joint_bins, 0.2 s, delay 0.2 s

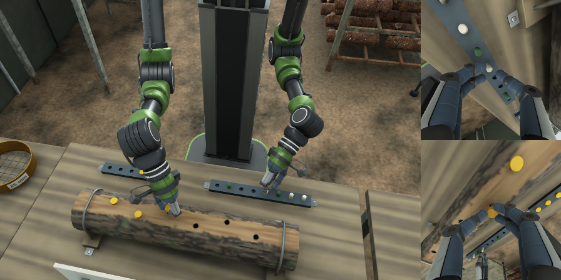R joints -13 24 91 23 -81 147, 628 -49 168, 0 0 -100, -65 -76 0, 10, tips 0 -14 146, 12 13 146, -12 14 146. L joints 15 -20 116 47 -60 122, 441 211 57, 26 -17 -95, 80 -52 31, 16, tips 0 17 146, 12 -16 147, -12 -16 146. Torso joints 670. Base. Camera 993 159 945, -61 -15 -78, -21 98 -2

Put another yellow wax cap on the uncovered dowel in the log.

128 127 126 128 131 127 0 128 128 128 128 129 129 128 129 128 126 129 122 128 134 127 34 128 128 128 128 128 128 128 128 128 128 128 128 128
